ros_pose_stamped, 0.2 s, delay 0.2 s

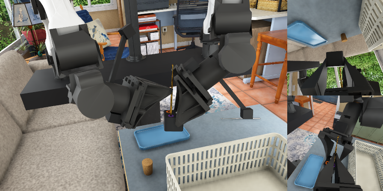R 481 -13 946, -13 87 -47, 98 19 10, 3. L 481 15 867, -12 -79 -60, 97 -23 12, 44. Camera 907 -135 1163, -88 14 -46, 20 98 -8
right_pose: {position: {x: 0.4813, y: -0.0125, z: 0.9457}, orientation: {x: -0.524, y: -0.678, z: -0.359, w: 0.370}}
right_gripper: {position: 0.0026}
left_pose: {position: {x: 0.4815, y: 0.0145, z: 0.8673}, orientation: {x: 0.719, y: 0.534, z: -0.314, w: 0.315}}
left_gripper: {position: 0.0439}

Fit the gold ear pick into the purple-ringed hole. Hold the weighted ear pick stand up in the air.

right_pose: {position: {x: 0.4801, y: -0.0127, z: 0.9440}, orientation: {x: -0.519, y: -0.680, z: -0.361, w: 0.372}}
right_gripper: {position: 0.0000}
left_pose: {position: {x: 0.4814, y: 0.0146, z: 0.8672}, orientation: {x: 0.719, y: 0.534, z: -0.315, w: 0.315}}
left_gripper: {position: 0.0335}
